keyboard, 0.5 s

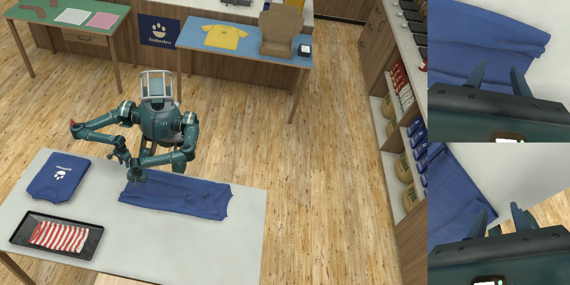R -450 1726 1294, 3 100 -6, -84 6 54, 44. L -332 1708 1128, 0 100 1, -99 0 17, 48. Base. Camera 2618, 5 75 66, 100 -7 0

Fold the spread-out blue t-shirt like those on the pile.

R> d38 f16 w4 i2 q15 j2 L> a63 f24 s16
